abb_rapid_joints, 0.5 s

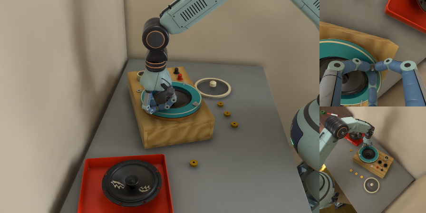R joints -16 40 84 -1 51 3, 553 160 119, 0 0 -100, 97 24 0, 13, tips 0 -15 132, 13 7 132, -13 7 132. Torso joints 318. Base. Camera 318 918 688, 23 -78 -58, -96 -28 1
MoveAbsJ [-16.0,40.4,84.1,-1.3,51.4,2.7], vmax, fine, tool0;
g_MoveTo 13.3;
Set_thumb [0.0,-15.2,132.2];
Set_index [12.5,6.6,131.9];
Set_middle [-12.7,7.0,131.9];
Set_torso [317.8];
Set_base [0.0,0.0,0.0];

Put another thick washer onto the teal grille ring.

MoveAbsJ [-15.9,40.6,84.2,-1.3,51.0,2.7], vmax, fine, tool0;
Set_thumb [0.0,-16.2,132.5];
Set_index [13.1,7.2,131.9];
Set_middle [-13.2,7.5,131.9];
Set_base [0.0,-0.1,0.0];
